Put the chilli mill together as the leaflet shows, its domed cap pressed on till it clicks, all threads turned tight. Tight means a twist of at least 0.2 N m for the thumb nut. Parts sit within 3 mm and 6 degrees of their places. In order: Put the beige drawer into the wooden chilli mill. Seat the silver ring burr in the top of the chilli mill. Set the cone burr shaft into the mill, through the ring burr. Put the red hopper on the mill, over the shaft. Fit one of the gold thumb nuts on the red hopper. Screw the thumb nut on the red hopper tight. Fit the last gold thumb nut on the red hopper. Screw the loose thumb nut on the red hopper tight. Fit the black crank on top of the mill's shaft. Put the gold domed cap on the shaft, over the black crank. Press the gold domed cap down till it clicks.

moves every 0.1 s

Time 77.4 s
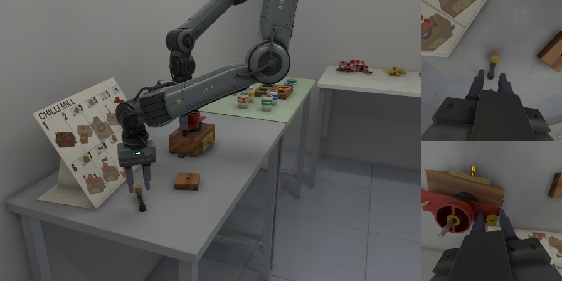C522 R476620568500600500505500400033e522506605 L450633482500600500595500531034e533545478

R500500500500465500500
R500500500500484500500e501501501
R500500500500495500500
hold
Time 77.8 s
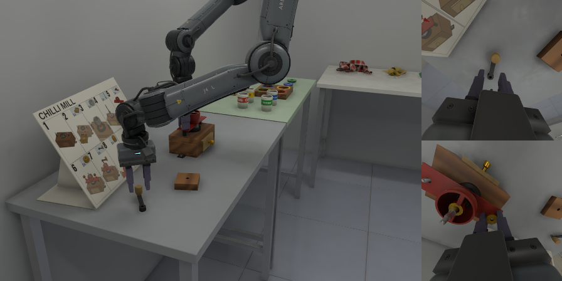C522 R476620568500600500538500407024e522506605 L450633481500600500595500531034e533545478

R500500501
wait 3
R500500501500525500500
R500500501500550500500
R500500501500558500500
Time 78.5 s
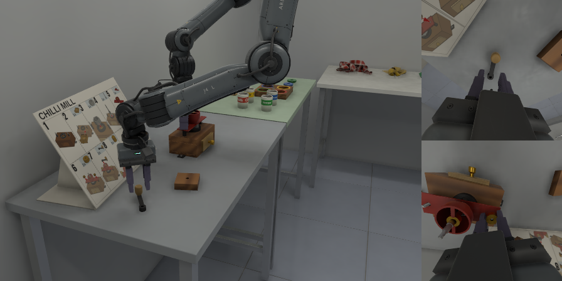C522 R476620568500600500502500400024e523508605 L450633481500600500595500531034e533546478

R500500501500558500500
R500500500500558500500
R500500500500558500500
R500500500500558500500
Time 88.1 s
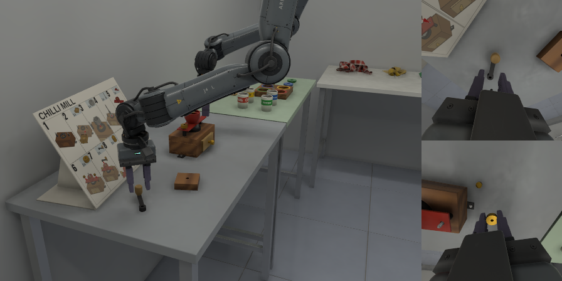C522 R494624622499600500498500600024e570537634 L450633482500600500595500531034e533545478

R495467479501461500500
R494479476501455499500
R494486474500455499500
R494490474500455500500
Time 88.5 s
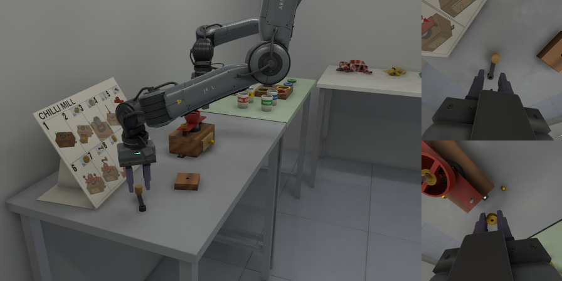C522 R491616613499600500444499583024e563534636 L450633482500600500595500531034e533546478

R495492475500455500500
R495495475500456499500
R495497477500459500500
R496502483500470500500
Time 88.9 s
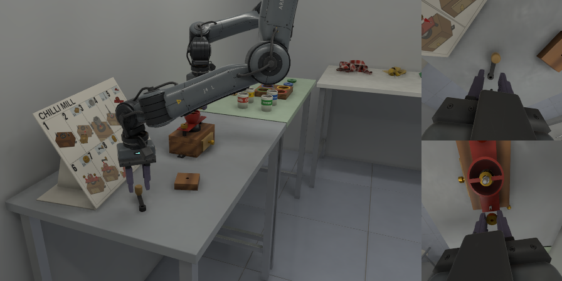C522 R489614601499600500403499524024e555530635 L450633481500600500595500531034e533546478

R498506490500481500500
R499504495500491500500
R500501499
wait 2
R500501500
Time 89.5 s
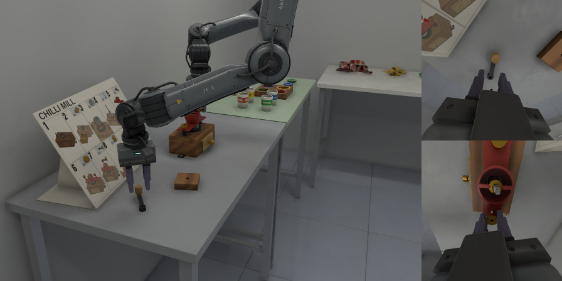C522 R489615599499600500401499513024e553530634 L450633482500600500595500531034e533546478

hold
R500502499
R500504500
R500505500
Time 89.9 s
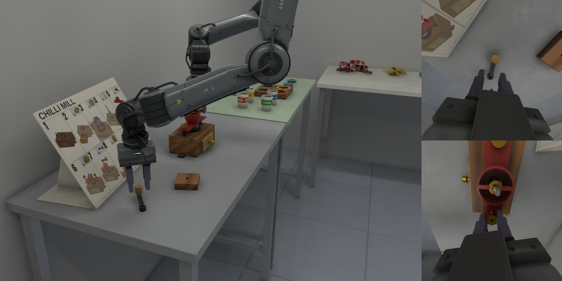C522 R488616599499600500401499513024e553530634 L450633482500600500595500531034e533546478

R500504500
R500504500
R500505500
R500505500
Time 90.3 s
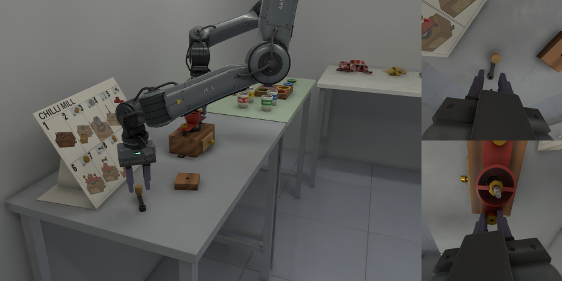C522 R488619599499600500401499513024e553530634 L450633482500600500595500531034e533546478

R500504500
R500503500
hold
hold
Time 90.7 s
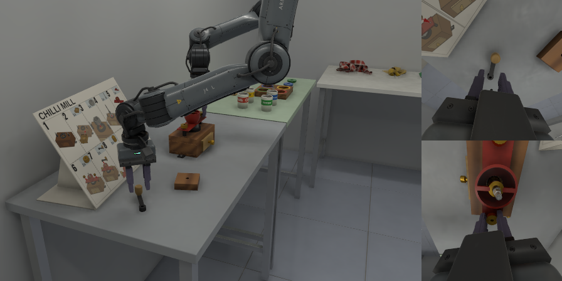C522 R488620599499600500401499513024e553530634 L450633482500600500595500531034e533546478

R500501500499524500500
R500501500499548500500
R500501500500557500500
R500500500500557500500
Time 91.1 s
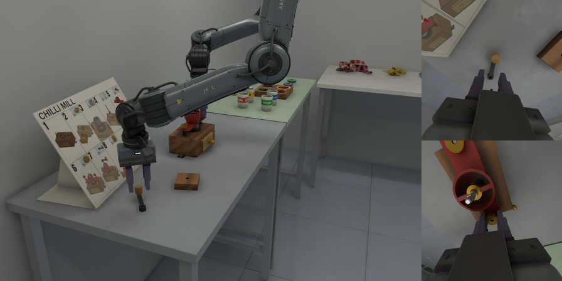C522 R488620599499600500423499564024e557534630 L450633482500600500595500531034e533546478

R500500499499557500500
R500501499499558500500
R500501499499558500500
R501501499499558500500
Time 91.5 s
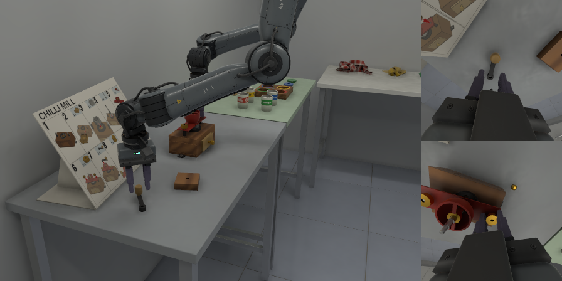C522 R488620599499600500499500600024e565540621 L450633482500600500595500531034e533546478

R501501499499558500500
R501501499499557500500
R501500498499557500500
R501501498499558500500
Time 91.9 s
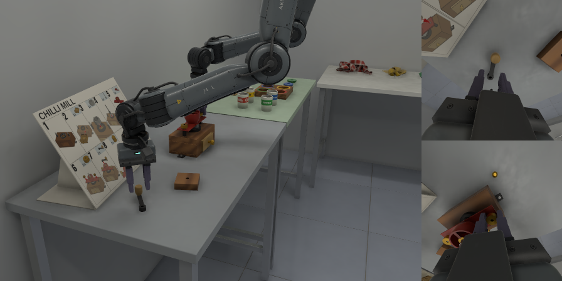C522 R488620599499600501575500566024e573544612 L450633482500600500595500531034e533546478

R500501498498558500500
R500501498498557500500
R500501498499557500500
R500500498499558500500
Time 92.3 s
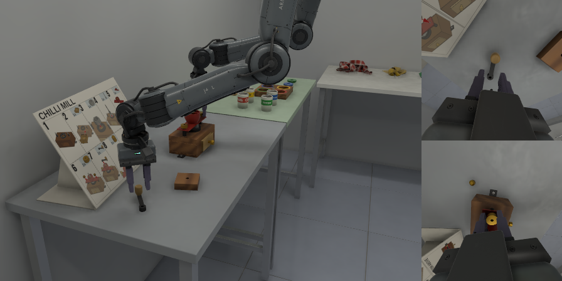C522 R488620599500600501599500485024e577545606 L450633482500600500595500531034e533546478

R500500498499558500500
R500500498499558500500e500499489
R499500498499557501500
R499500498499557500500
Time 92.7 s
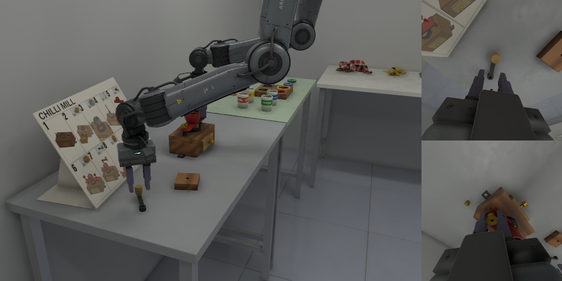C522 R489620599500600500561500421024e577545601 L450633482500600500595500531034e533545478

R499500499499558500500
R499501499499554500510
R499501499499536500509
R499501499500517500500
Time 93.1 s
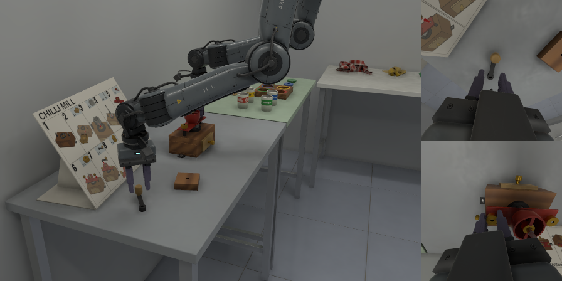C522 R489620599500600500486500401024e574544595 L450633482500600500595500531034e533545478

R499501499500506500500
hold
hold
R500499500
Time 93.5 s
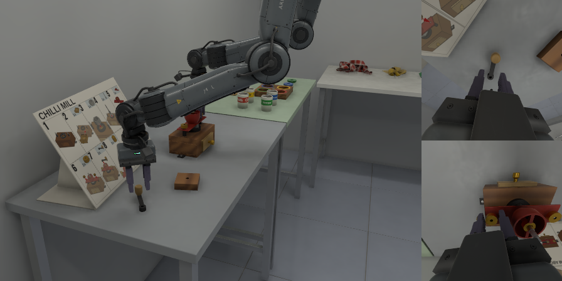C522 R488620599500600500477500403033e574544594 L450633481500600500595500531034e533545478

hold
hold
hold
R500500500500477500500e502501501
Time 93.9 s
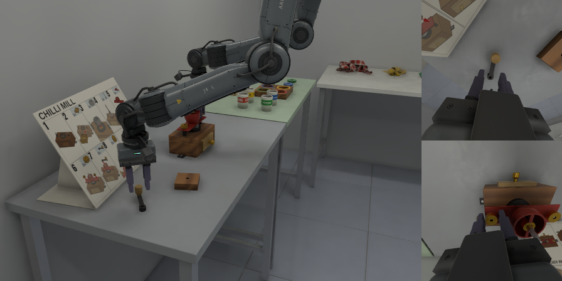C522 R488620599500600500482500402033e574544594 L450633482500600500595500531034e533545478

R500500500500453500500
R500500500500444500500
R501500501500444501500
R500500500500444501500
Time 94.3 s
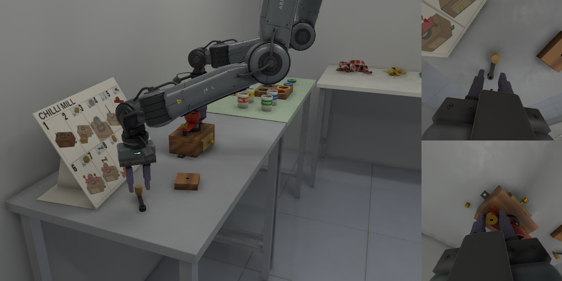C522 R488620599499600500552500415033e577545598 L450633482500600500595500531034e533545478

R500501500500444500500
R499500500500444500500
R500500500500444500500
R500500500500445500500
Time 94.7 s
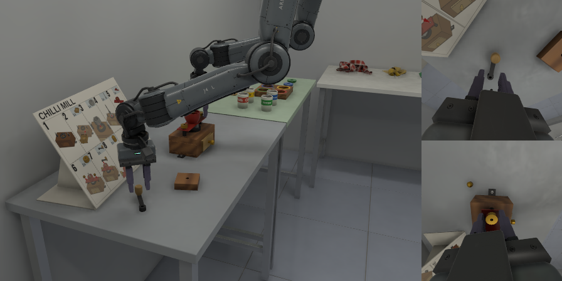C522 R489620599499600500600501495033e577545604 L450633482500600500595500531034e533545478

R500500500500445500500e495498514
R499499500500444500500
R500500501500444500500
R500500500500444500500
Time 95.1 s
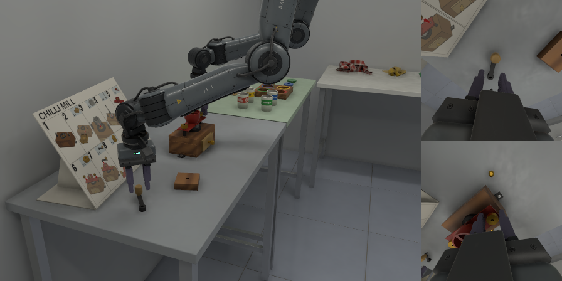C522 R488620599499600500569500572033e574544610 L450633482500600500595500531034e533545478

R500500499500445500500
R500500500500445500500e484494518
R500500500500444499500
R500500501500444499500
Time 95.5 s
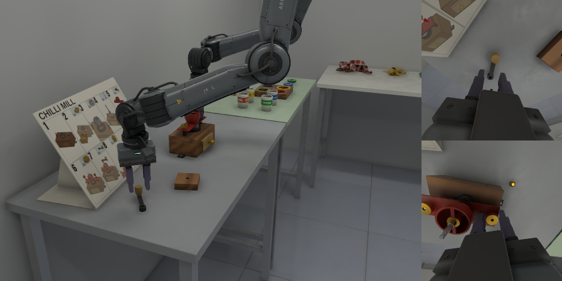C522 R489620599499600500502500600033e568542618 L450633482500600500595500531034e533545478

R500500499500444500500
R500500500500445500500
R500500500500445500500
R499499500500444500500
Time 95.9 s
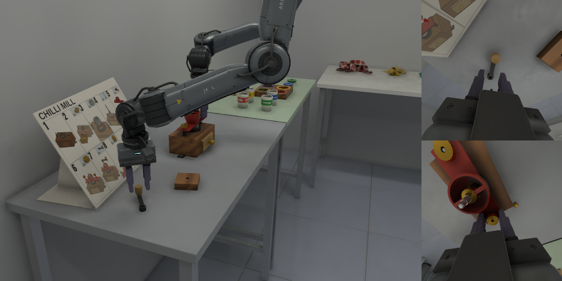C522 R488620599499600500419499559033e561537627 L450633482500600500595500531034e533545478

R500500501500444499500
R500500500500444500500
R500500500500444500500
R500500500500444500500
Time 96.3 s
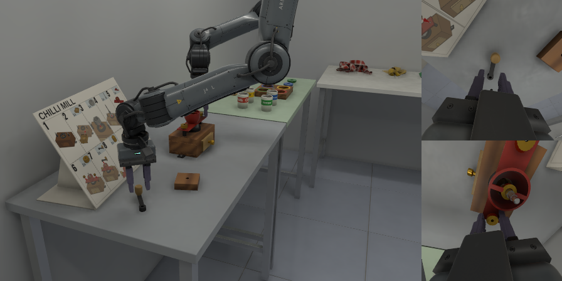C522 R488620599499600500403499477033e553530634 L450633482500600500595500531034e533545478

R499500500500448500467
R500500500500465500500
R501500500500484500500
R500500499500495500500
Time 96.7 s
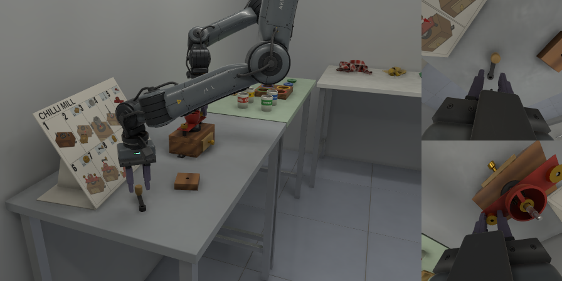C522 R489620599499600500422499438025e549526637 L450633482500600500595500531034e533545478

hold
hold
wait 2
R500500500500523500500
R500500500500546500500
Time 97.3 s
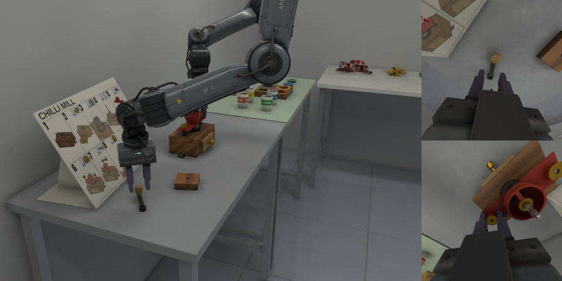C522 R489620599500600500414499449024e550527636 L450633482500600500595500531034e533545478

R500500500500554500500
R500500500499554500500
R500500500499554500500
R500500500500555500500
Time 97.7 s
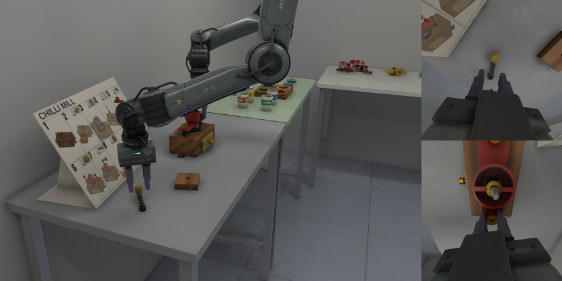C522 R488620599499600500402499518024e556533631 L450633481500600500595500531034e533545478

R500500499500555500500
R500500499499554500500
R500500499499554500500
R500500499499554500500
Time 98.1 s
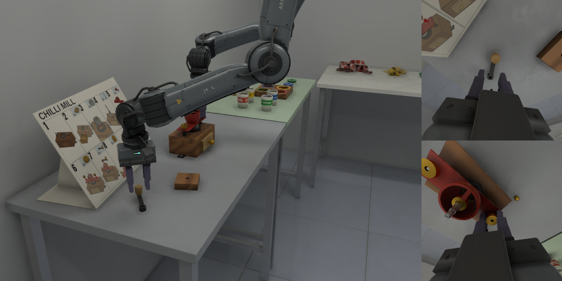C522 R488620599499600500447499585024e563539623 L450633482500600500595500531034e533545478

R501500499499554500500
R501500499499554500500
R501500499499554500500
R501500499499555500500
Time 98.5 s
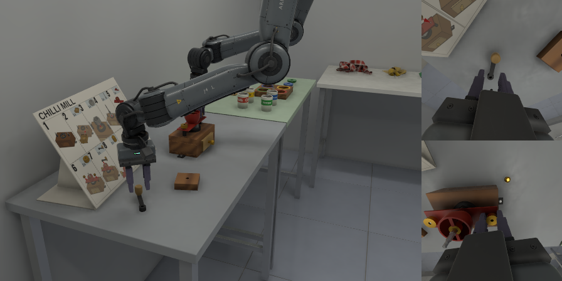C522 R488620599499600500536500593024e571543615 L450633482500600500595500531034e533545478

R501500499499555500500
R500500498499554500500
R500500498499554500500
R500500498499554500500
